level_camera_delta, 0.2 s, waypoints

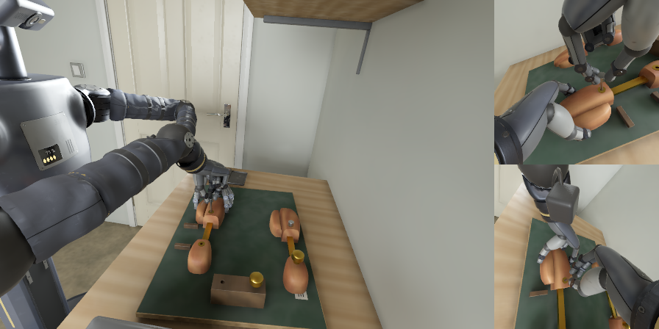R -73 352 555, 8 100 3, 53 -7 84, 6, tips 15 34 124, 23 55 125, 6 57 125, -10 43 56, -22 42 51. L -78 429 618, -1 94 -34, -100 0 3, 77, tips 15 -3 125, 24 -96 126, 6 -95 125, -10 -43 56, -22 -42 51. Base. Camera 461, 3 41 91, 100 -8 0

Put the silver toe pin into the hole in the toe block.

R500505500500500500494t501508498i499497499m501495498r500500500l501499500 L500500500500500500485t501484500i499507501m500511500r500500500l500500500 B500500500
